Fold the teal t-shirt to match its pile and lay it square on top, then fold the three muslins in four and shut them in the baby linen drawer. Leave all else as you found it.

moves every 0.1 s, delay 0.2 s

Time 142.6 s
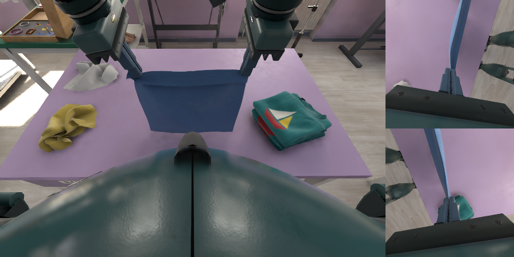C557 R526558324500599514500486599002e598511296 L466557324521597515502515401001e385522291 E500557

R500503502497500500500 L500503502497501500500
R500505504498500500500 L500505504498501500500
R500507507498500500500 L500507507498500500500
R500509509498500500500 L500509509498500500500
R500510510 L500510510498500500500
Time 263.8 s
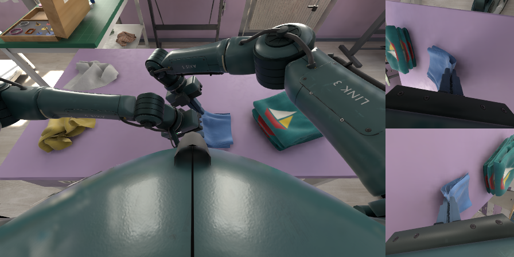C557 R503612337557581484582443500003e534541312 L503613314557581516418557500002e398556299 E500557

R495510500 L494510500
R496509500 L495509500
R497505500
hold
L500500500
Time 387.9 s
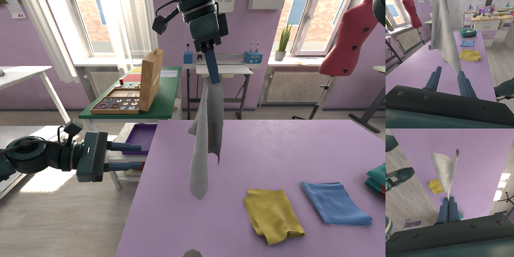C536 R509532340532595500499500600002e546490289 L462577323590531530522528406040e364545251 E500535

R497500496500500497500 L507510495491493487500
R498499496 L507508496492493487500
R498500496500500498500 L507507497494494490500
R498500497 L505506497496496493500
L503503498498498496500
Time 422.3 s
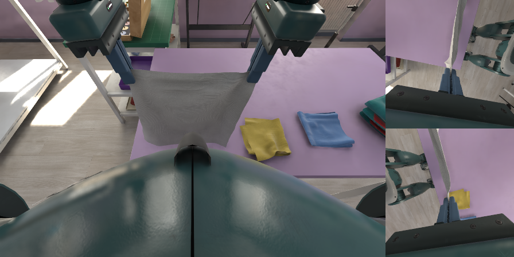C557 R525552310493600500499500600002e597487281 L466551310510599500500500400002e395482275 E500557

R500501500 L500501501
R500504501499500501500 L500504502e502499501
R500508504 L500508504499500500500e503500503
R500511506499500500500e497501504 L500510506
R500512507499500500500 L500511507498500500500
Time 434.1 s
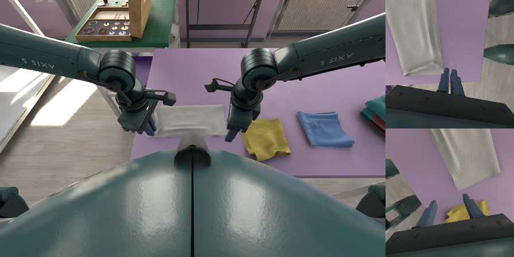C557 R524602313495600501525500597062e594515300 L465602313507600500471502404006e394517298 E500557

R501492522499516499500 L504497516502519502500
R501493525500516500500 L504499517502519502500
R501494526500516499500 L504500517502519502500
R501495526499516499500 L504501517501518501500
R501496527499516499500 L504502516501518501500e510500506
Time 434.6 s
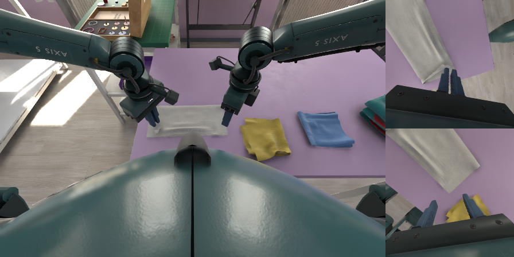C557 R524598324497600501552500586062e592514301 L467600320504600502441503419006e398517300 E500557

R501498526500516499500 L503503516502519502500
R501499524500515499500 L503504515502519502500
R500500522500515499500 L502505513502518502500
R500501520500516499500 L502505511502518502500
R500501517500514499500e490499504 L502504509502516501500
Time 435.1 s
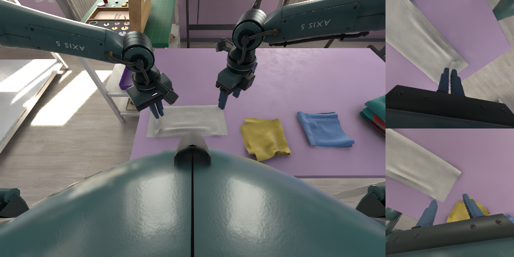C557 R525596338499600501574500567062e587514304 L469602329501600503417503444006e402518303 E500557

R501501515500510500500 L501504508501512501500
R500501509500505500500 L501503505501506501500
L501501502
hold
hold
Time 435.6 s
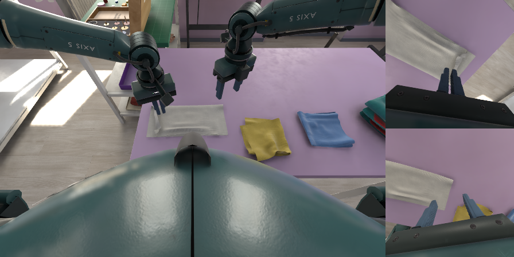C557 R525596346500600500586500550062e583515306 L470604333500600505406502465006e405520305 E500557

R500500501 L501502497499502500500
L502505493499505501500
L504508490499508502500
L504510489499509503500
L504512489498510503500
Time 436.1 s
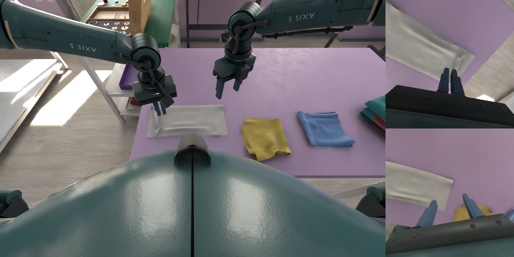C557 R525596346500600500586500550062e583515306 L470604333500600505406501467006e405520305 E500557

L503514489498510503500
L502515491498510503500
L502516493498509503500
L502516495498508503500e511504505
L501516496499506502500
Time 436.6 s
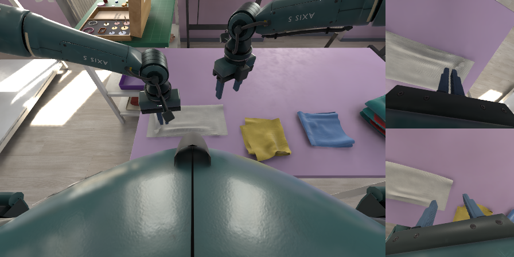C557 R525596346500600500586500550062e583515306 L472610327495600503401496484006e409523308 E500557

L500514497
L499511498
L499507499500500500500
hold
hold
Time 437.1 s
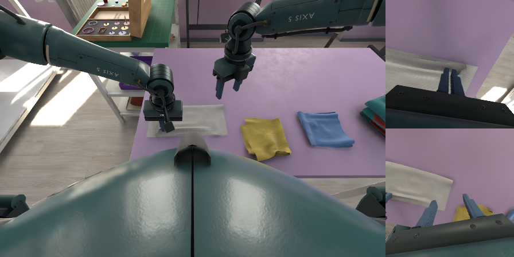C557 R525596346500600500586500550062e583515306 L473619325492600501400492494006e413526309 E500557

hold
hold
hold
L500501500
hold
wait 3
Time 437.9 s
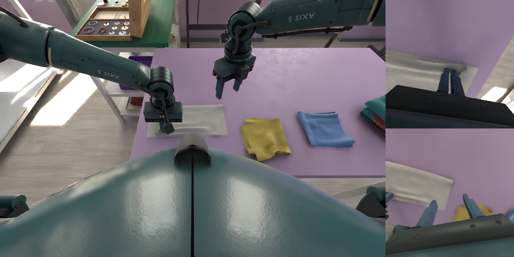C557 R525596346500600500586500550062e583515306 L473620324492600501400492494006e413527310 E500557

L500501500
L499501500500500500508
L497501500
L496500500500500500511
L495500500
L495500500500500500508
L495501499
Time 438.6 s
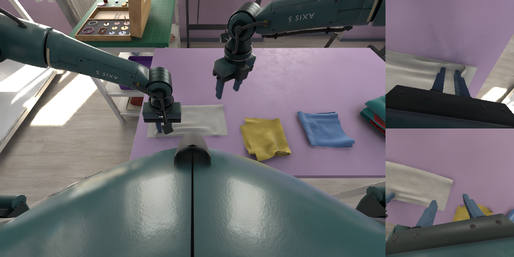C557 R525596346500600500586500550062e583515306 L471620324492600501400492494021e412527309 E500557

L496500499500500500508
L496500499
L495501500500500500508
L495501500
L495501500500500500509
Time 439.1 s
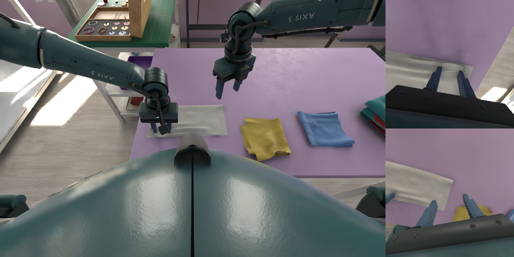C557 R525596346500600500586500550062e583515306 L469620324492600502400492494041e410526308 E500557

L495500500
L495501500500500500508
L495501500
L495501499500500501508
L494500499
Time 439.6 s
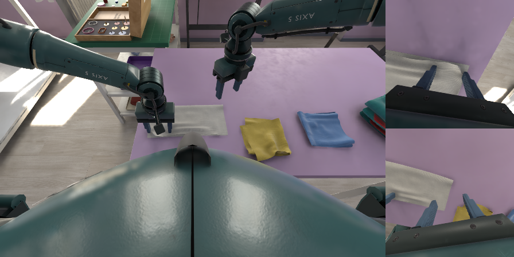C557 R525596346500600500586500550062e583515306 L467620324493600502400493494062e408526307 E500557

hold
L498501500
L499501500
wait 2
R497500502499503500500 L500497500500500500492
R493500504499505500500 L500494500501500500500
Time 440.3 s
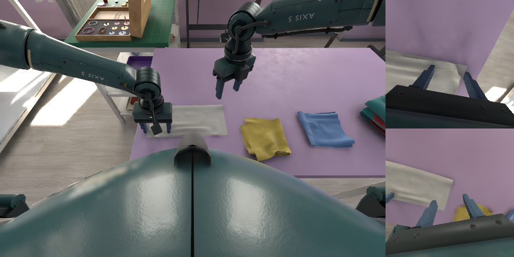C557 R525596346500600500586500550062e583515306 L465620324492600502400492494070e406526307 E500557

R490501506498508499500 L502491500502501499500
R488502506497510499500 L503490500503501499500
R486502507496512499500 L505489500503501498500
R485503507496512499500 L507489500503500498500
R483504506497512499500 L510489499503501499500
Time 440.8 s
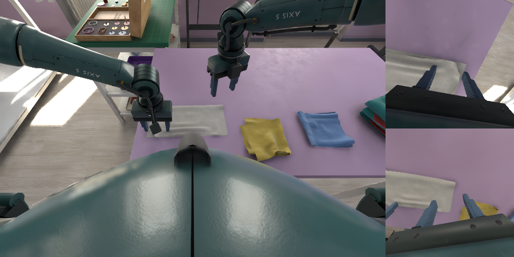C557 R521597349501600496592500539062e578516308 L466616324493600505400493495062e405524306 E500557

R481506505497511500500 L512490499502501499500
R480507505497511500500 L514492499502501499500
R479508505496512499500 L516493499503501498500
R478510504496512499500 L518495499503501498500
R478511502497511499500 L518496500503501498500
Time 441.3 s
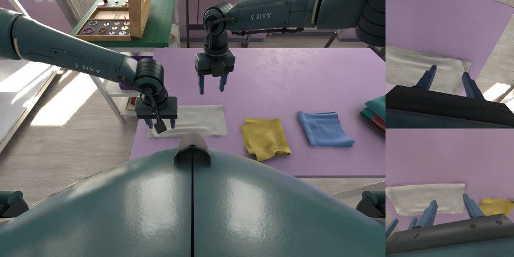C557 R511600351501599489598501519062e567520312 L471611323496599509400496496062e407521306 E500557

R479513501498509499500 L519499500503500499500
R481513500498507500500 L519501500503500499500
R482514500 L519503501502501499500
R483514499 L518505501501501499500
R484514499 L516507501e515502505
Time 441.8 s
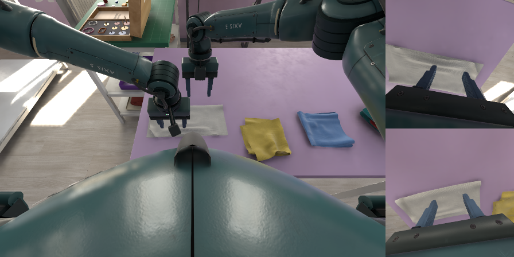C557 R500606352500599484600500502062e555527314 L481610323498599515400499497062e414521309 E500557

R487514498 L514508501
R489513498 L512509503
R491513498 L510509502
R492512498 L509509502
R494510498 L507508502
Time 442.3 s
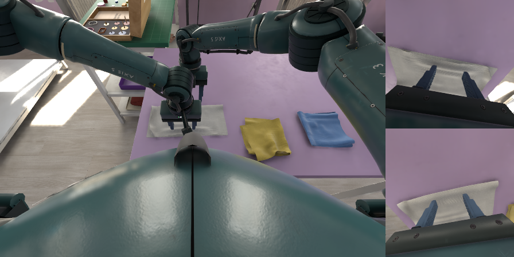C557 R493613351500599484600500502062e547532314 L489614324499599515400499498062e422523312 E500557

L504505502
R499502500
R500500500
hold
R500500500 L500501500
R500503499 L500503500
R500506499 L500505500501500499500
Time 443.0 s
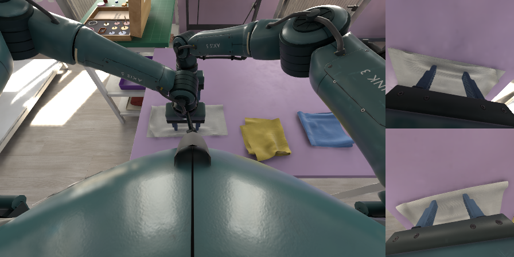C557 R491616351500599484600500502062e544535314 L491616325499599515400500498062e425526313 E500557

R499507499 L500507499
R499507500 L499507499
hold
L500501500
hold
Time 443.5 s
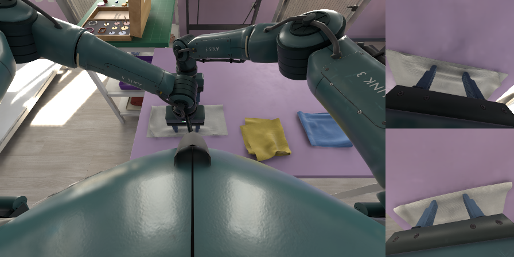C557 R491619350500599484600500502062e544537314 L491619324500599516400501498062e425528313 E500557

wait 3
R500502499 L500501500
R500504499 L500503500
R500505499 L500503501
R500505500 L500503501
R500505499 L500503500
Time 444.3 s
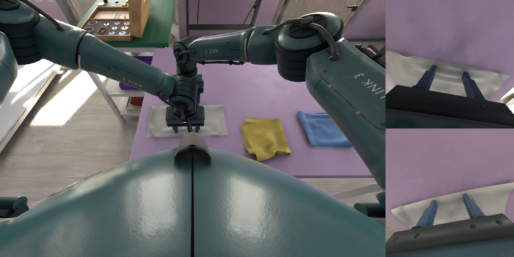C557 R491620350500599484600500502062e544537314 L491620325500599516400501498062e425528313 E500557

R500506499 L500503500
R500506499500500500500
R500505499500500500495 L500504500499500500494
hold
hold
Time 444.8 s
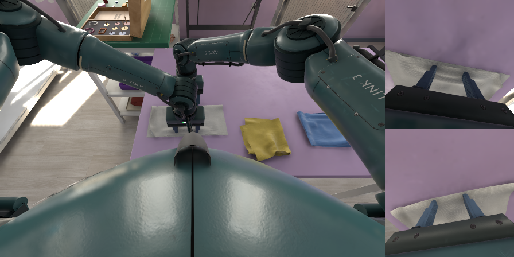C557 R491621351500599485600500502062e543538314 L491620325500599517400500498062e425529313 E500557

hold
R501505499499500500494 L499504500500500500495
hold
hold
L499503500
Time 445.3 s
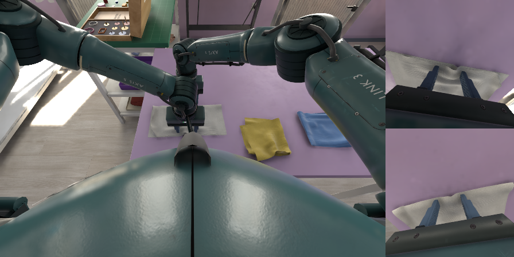C557 R491621350500599485600500502051e544538314 L491620325500599516400500498051e425529313 E500557

R500505499499500500495 L499503500500500500495
L499504500
hold
hold
R501505499499500500495 L500504500499500500495
hold
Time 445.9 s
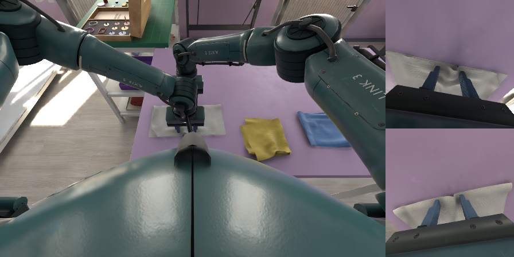C557 R491621350500599485600500502046e543538314 L491620325500599517400500498046e425529313 E500557

hold
hold
R500505499500500500495 L499504500500499500494
hold
hold
hold
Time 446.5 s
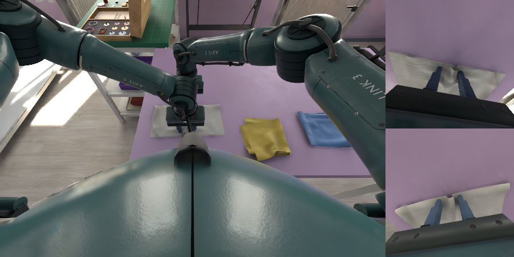C557 R491621350500599485600500502036e544538314 L491620325500599516400501498036e425529313 E500557

R501505499499500500495 L499503500500500500495
hold
L500504500
hold
R501505499499500500495 L499504500499500500495
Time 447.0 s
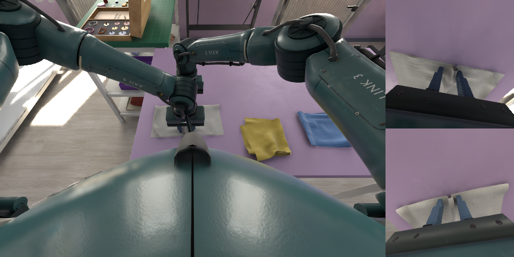C557 R491621350500599485600500502032e544538314 L491620325500599516400501497031e425529313 E500557

hold
hold
hold
R500506499499500500494 L500504500500500500495
hold
R500505499
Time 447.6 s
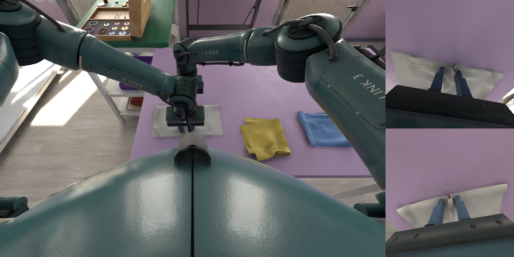C557 R491621350500599485600500502027e544538314 L491620325500599516400501497026e425529313 E500557

hold
R500505499500500500495 L499504500500500500495
hold
hold
hold
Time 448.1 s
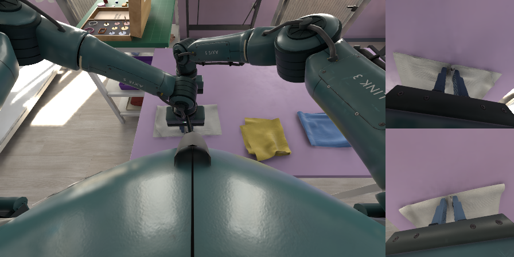C557 R491621350500599485600500502016e544538314 L491620325500599516400501497017e425529313 E500557

R501506499499500500492 L499504500499500500492
R501506499499500500492 L499504500499500500492
R501505499 L500504500500500500495
R501505499499500500495
hold
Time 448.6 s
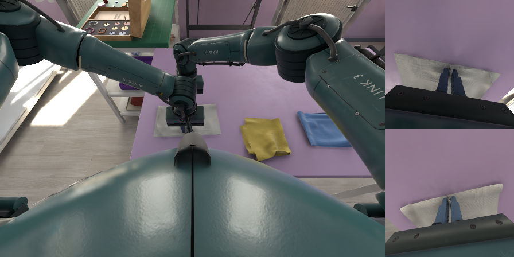C557 R491621351500599485600500502007e544538314 L491620325500599516400501498009e425529313 E500557

hold
hold
hold
hold
R501506499
hold
hold
R501505499
hold
hold
hold
hold
hold
hold
hold
hold
hold
hold
hold
R501506499
hold
hold
R501505499
hold
hold
hold
hold
hold
hold
hold
hold
hold
hold
R502506499
hold
R501505499
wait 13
R502499499499500499500 L499498499499501501500
R502493499 L499493499498501501500
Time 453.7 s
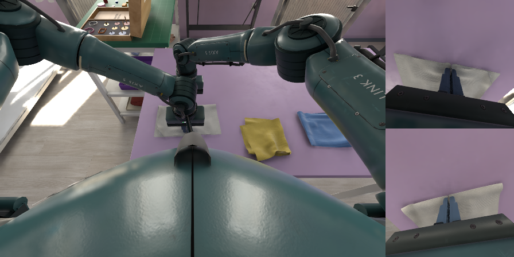C557 R490621350500599485600500502003e544538314 L491620325500599517400501497003e425529313 E500557

R501486499499500499500 L499487499
R499482499 L499483499
R498480498 L498480498
R497480497 L497479497
R496478496 L496478496
